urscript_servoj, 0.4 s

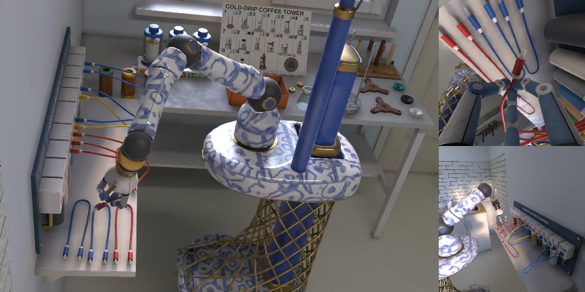R joints -10 55 51 86 -64 71 140, 516 295 123, 23 -23 -95, 45 -84 31, 3, tips 0 -11 144, 7 5 143, -7 5 143. Torso joints 563. Base. Camera 508 1518 1253, -17 -79 -59, -98 11 14
servoj([-0.1751, 0.9682, 0.8862, 1.5004, -1.1229, 1.2353, 2.4414])
rq_move(250)
set_thumb([0.000, -0.011, 0.144])
set_index([0.007, 0.005, 0.143])
set_middle([-0.007, 0.005, 0.143])
set_torso([0.563])
set_base([0.000, 0.000, 0.0000])

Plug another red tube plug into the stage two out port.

servoj([-0.0737, 0.8671, 0.9163, 1.5263, -0.9967, 1.1512, 2.7135])
rq_move(253)
set_thumb([0.000, 0.004, 0.136])
set_index([-0.009, -0.005, 0.131])
set_middle([0.011, -0.006, 0.130])
set_base([0.000, 0.000, 0.0003])
